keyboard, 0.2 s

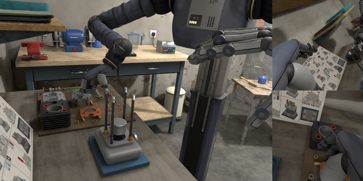R -134 315 689, 4 94 -34, -99 0 -13, 56, tips 15 -2 125, 15 94 127, 6 44 74, -10 40 66, -21 39 60. L 139 96 278, -51 76 39, 60 65 -47, 96, tips 15 12 123, 21 -106 124, 4 -106 125, -13 -107 122, -28 -104 102. Base. Camera 1286, 3 36 93, 100 -7 0

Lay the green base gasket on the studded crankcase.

R> a13 f1 w28 i2 e7 x6 thumb 0 1 0 index 0 -3 0
